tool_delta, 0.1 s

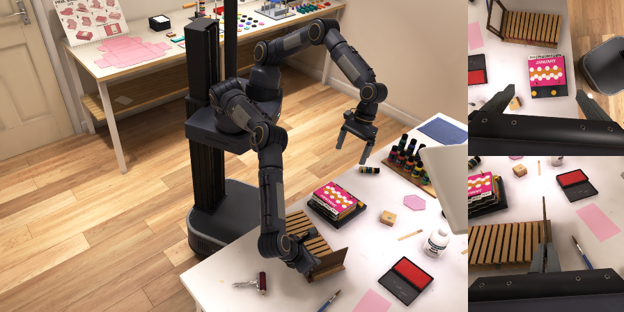R 253 976 670, 65 71 27, 39 0 -92, 4. L 413 829 1011, -21 94 -26, -45 14 88, 110. Base. Camera 1826, 0 64 77, 100 0 0

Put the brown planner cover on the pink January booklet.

R500501500500500500496 L500500500500500500500 B500500500
